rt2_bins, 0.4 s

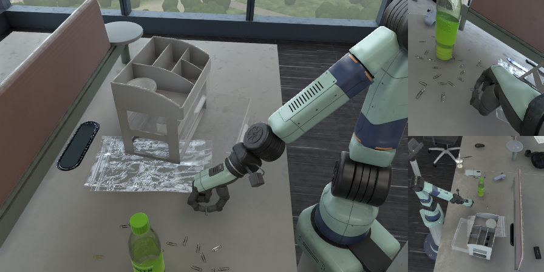R 145 368 57, -15 21 -97, 43 89 13, 0, tips 18 35 106, 19 54 107, 6 44 68, -10 41 61, -21 40 55. Camera -328 595 776, 68 -32 -66, -43 -90 0

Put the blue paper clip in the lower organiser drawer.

0 164 122 140 148 75 147 254 128 128 128 128 128 129 128 128 128 128 128 128 128 128 128
